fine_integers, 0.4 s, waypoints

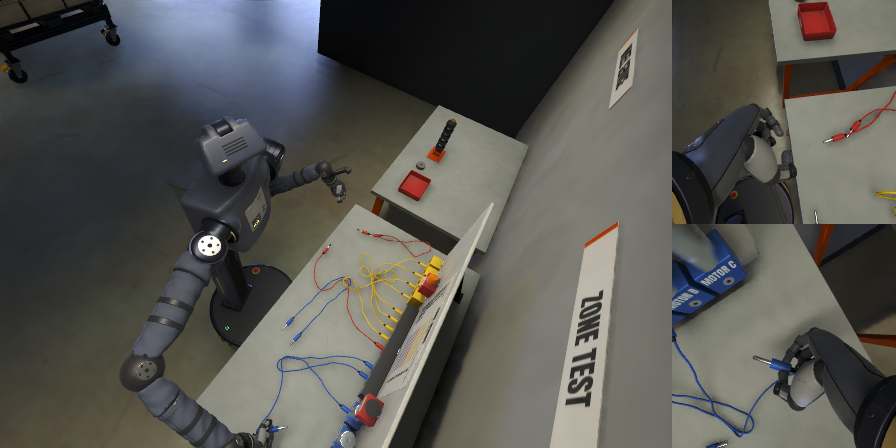R 403 -571 88, 14 75 -64, 31 -65 -69, 3, tips 18 34 106, 18 59 108, 6 44 63, -10 42 56, -22 41 51. L 365 374 138, 44 -42 -79, -9 -90 43, 14, tips 17 -27 107, 17 -67 108, 6 -44 74, -10 -40 66, -21 -39 59. Base. Camera 482 -579 1311, -8 57 -82, 95 29 11
40301,-57063,8787,-22735,-2930,-3244,258,1759,3381,10564,1826,5856,10773,638,4424,6275,-1040,4203,5638,-2156,4087,5129,36457,37412,13834,26089,239,6402,1379,1714,-2665,10677,1734,-6715,10757,618,-4372,7405,-993,-4004,6590,-2103,-3915,5942,0,0,0

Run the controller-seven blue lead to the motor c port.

46702,-57086,7042,-22369,3055,-5477,0,1854,4315,10133,2036,4763,10193,638,4426,6267,-1063,4225,5615,-2066,4007,5202,36380,37458,13842,26086,239,6406,1373,1705,-2629,10607,1731,-6685,10817,617,-4380,7423,-999,-4048,6580,-2143,-3915,5878,0,0,2
